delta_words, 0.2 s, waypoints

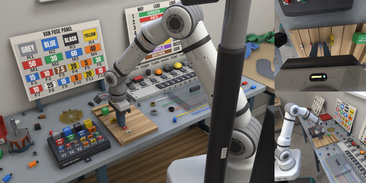R -105 689 922, 1 100 -1, -52 1 85, 18. Camera 725, -3 50 86, 100 5 0

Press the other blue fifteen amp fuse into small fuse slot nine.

R down 2 tipaway 0
